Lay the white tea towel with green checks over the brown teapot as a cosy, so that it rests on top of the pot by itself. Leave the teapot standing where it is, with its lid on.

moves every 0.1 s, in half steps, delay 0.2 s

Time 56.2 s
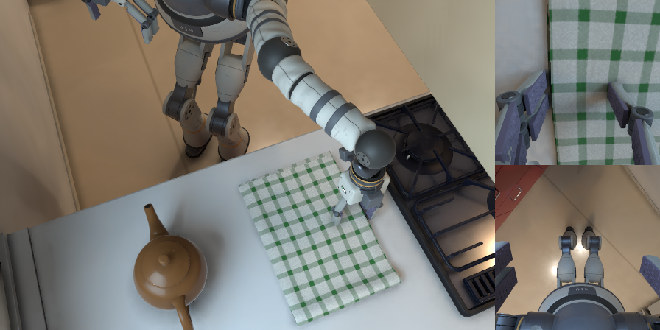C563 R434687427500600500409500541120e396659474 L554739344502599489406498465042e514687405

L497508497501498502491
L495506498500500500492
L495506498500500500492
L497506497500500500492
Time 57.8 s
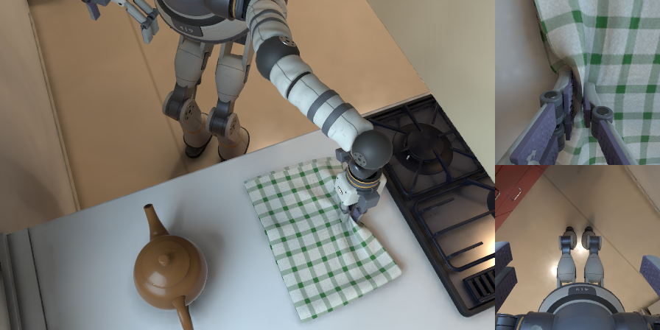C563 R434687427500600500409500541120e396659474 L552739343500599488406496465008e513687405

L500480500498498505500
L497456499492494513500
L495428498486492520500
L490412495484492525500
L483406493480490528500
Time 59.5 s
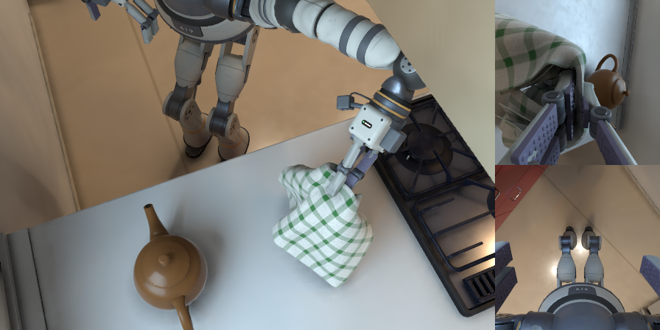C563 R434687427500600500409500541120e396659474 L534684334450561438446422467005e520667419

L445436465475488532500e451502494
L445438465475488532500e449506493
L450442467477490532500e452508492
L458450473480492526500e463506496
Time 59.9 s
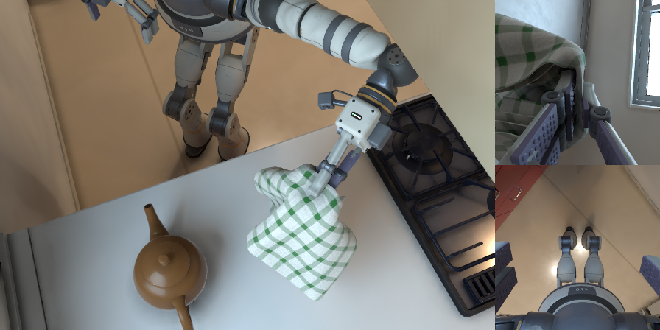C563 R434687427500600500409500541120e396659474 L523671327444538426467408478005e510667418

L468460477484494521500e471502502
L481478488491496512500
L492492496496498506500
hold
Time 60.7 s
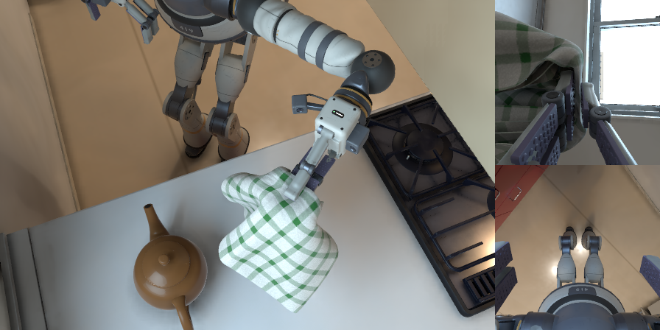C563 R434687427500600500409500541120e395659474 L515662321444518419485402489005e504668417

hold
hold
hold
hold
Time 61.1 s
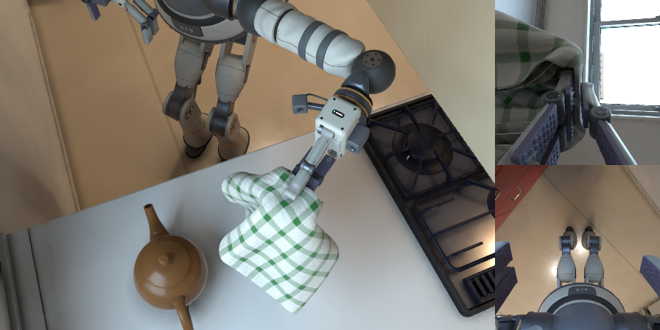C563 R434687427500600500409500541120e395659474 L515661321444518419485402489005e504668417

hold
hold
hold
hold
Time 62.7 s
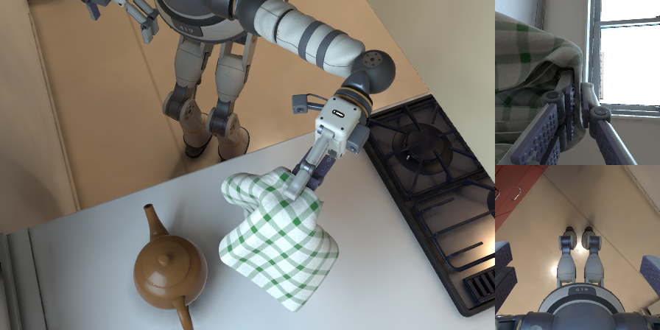C563 R434687427500600500409500541120e395659474 L515662321444518419485402489005e504668417

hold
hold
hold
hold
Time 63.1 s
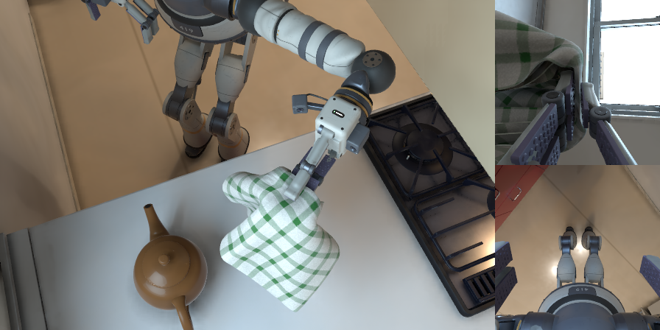C563 R434687427500600500409500541120e395659474 L515662321444518419485402489005e504668417

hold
L481498488499500503500
L459494474496498506500
L432490459493496509500
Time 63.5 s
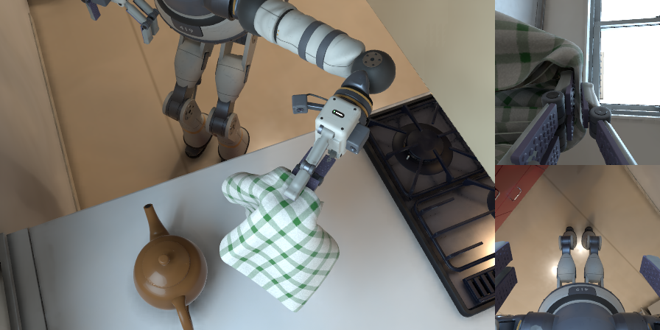C563 R434687427500600500409500541120e395659474 L514661321444517419485402489005e504668417

L416488450491496510500
L407486442491496512500
L402486440490496512500e470534481
L399490443490494514500e467538480
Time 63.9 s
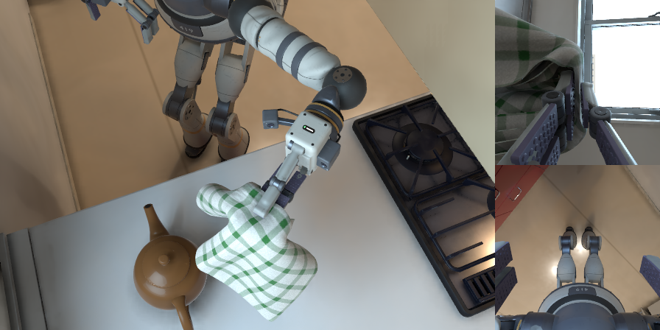C563 R434687427500600500409500541120e396659474 L498659311444510418491401494005e499671415

L394496449490494514500
L388506460
L387516470494498506500
L387528481
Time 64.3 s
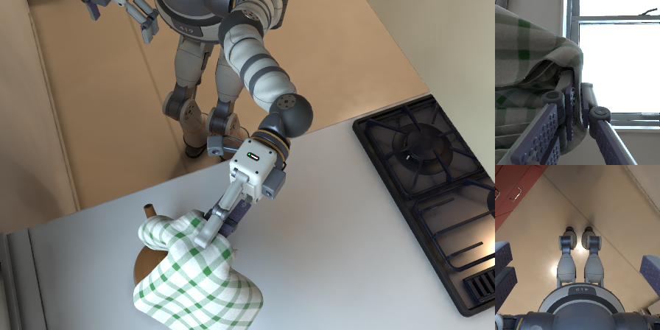C563 R434687427500600500409500541120e396659474 L478659300446502416499400499005e493678412

L390538491
L406556500500500500500
L434574505e431528516
L473586514502500499500e436518523
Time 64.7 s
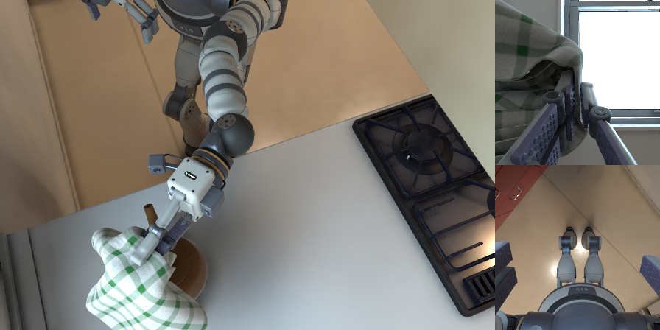C563 R434687427500600500409500541120e396659474 L456666298447500415500400500005e484684412

L506586523503500497500e453494530
L529580540511500490500e468472535
L541570553520500484500
L548562561525500480500
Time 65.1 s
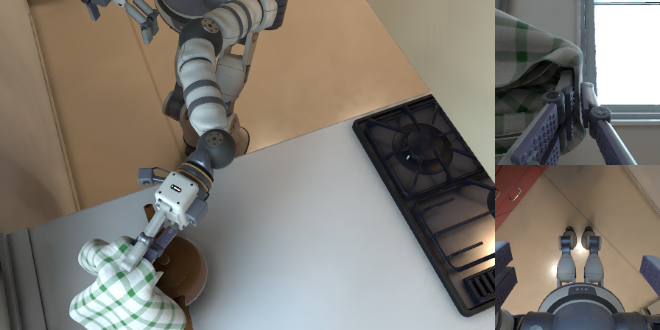C563 R434687427500600500409500541120e396659474 L455683302447503415498400498005e473684418

L550554563525500480500
L550550561524502483500e501460532
L547548560524502483500e504464528
L547544560522502484500e501472525
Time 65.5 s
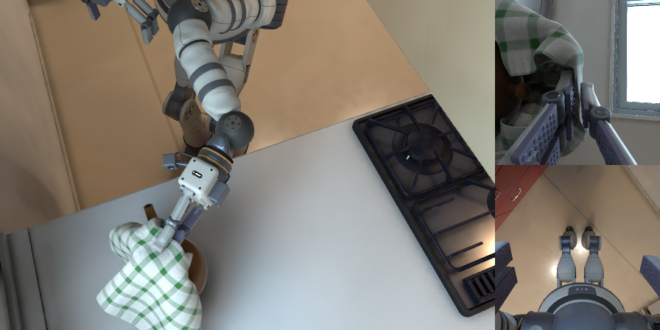C563 R434687427500600500409500541120e396659474 L465695315449522417486402483005e469677426

L546542558522500484500e495480523
L539536550519500487500e497486516
L531528540516500490500e498492511
L519516523
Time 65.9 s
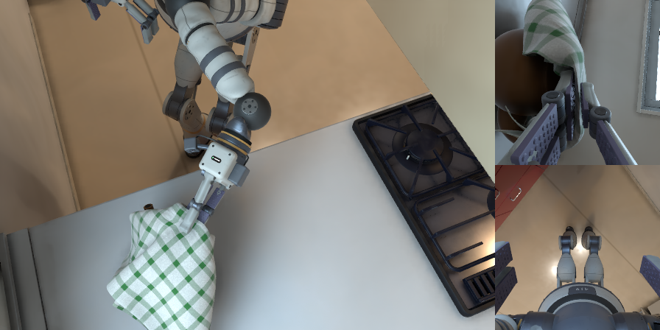C563 R434687427500600500409500541120e396659474 L473703326452537421476407471005e468673430

hold
hold
L502500499502500499500
hold
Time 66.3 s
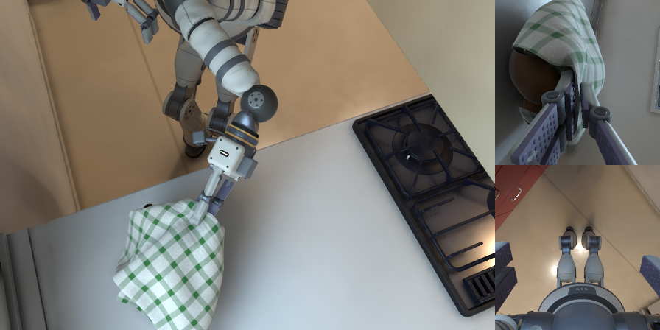C563 R434687427500600500409500541120e396659474 L476705329453541422474409467005e468672431

hold
hold
hold
hold
L500500500500500500536
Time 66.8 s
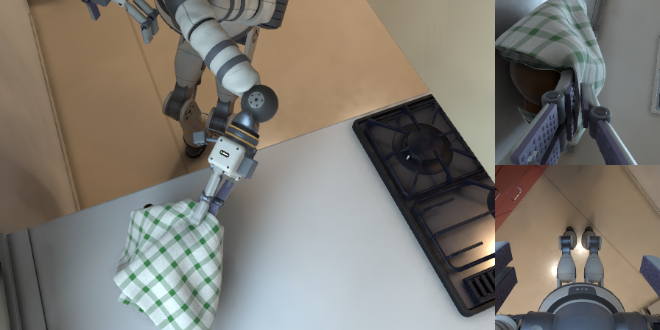C563 R434687427500600500409500541120e396659474 L476705329453542422474409467005e468672431

hold
hold
hold
hold
hold
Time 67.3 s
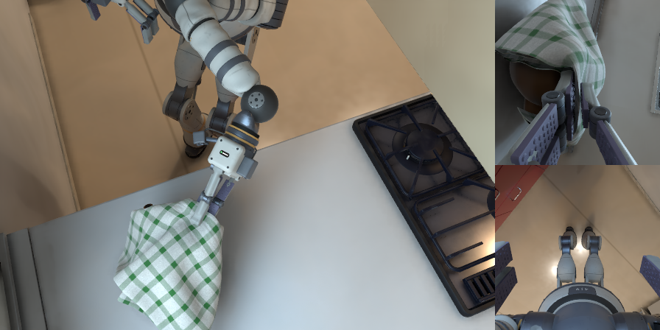C563 R434687427500600500409500541120e396659474 L476705329453542422474409467016e468672431

hold
hold
L505496509500500500513
L519490523
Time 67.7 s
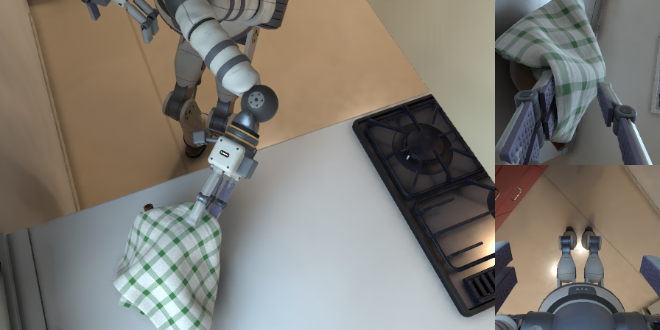C563 R434687427500600500409500541120e396659474 L476705329453542422474409467041e468672431

L536474536500500500530
L550454537
L556438526500502500540
L555428512500502500524e535474498
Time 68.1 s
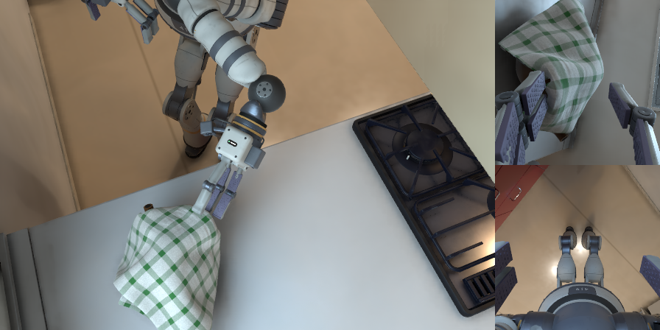C563 R434687427500600500409500541120e396659474 L482700335453542422474409467083e470668434

L547430502500500500527e526490489
L535444498e515502484
L520466497e507506485
L509484497500500500500
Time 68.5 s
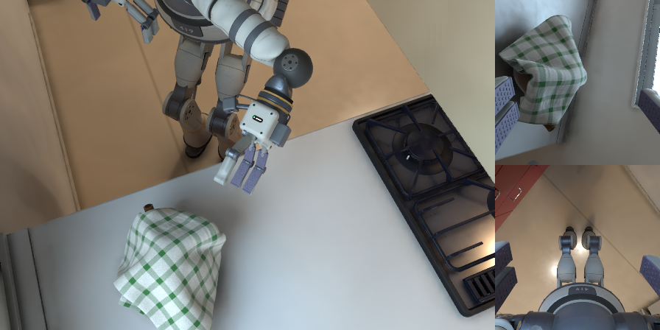C563 R434687427500600500409500541120e396659474 L492687337453542423474409467120e476665433

hold
hold
hold
hold
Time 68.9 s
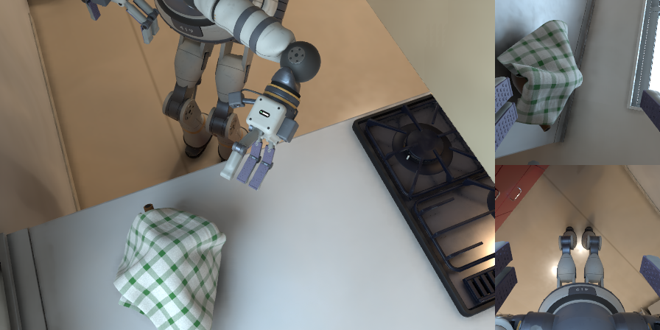C563 R434687427500600500409500541120e396659474 L493685336453542423474409466120e476665432

hold
hold
hold
hold
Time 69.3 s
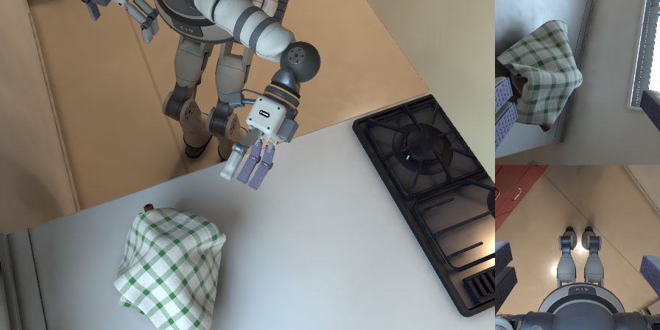C563 R434687427500600500409500541120e396659474 L493685336453542423474409467120e476665432

hold
hold
hold
hold
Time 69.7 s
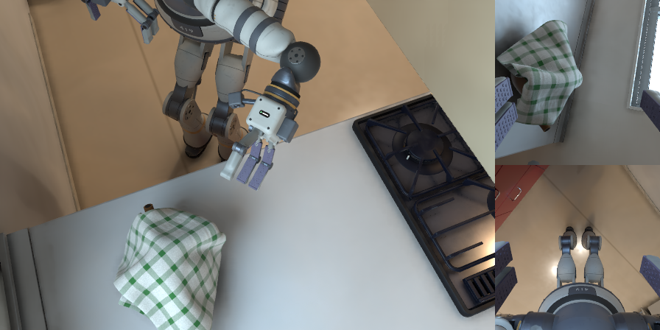C563 R434687427500600500409500541120e396659474 L493685336453542423474409467120e476665432

done
